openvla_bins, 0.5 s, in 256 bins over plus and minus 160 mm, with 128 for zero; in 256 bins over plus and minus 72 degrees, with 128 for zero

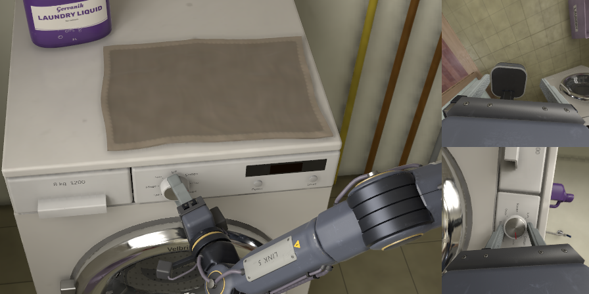R -77 81 1326, -43 -64 64, -16 -65 -75, 50. L 548 331 857, -3 67 74, -94 -27 20, 110. Camera 1812, 3 -67 -74

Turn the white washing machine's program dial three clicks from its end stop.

128 130 130 118 74 176 103 128 128 128 128 128 128 255
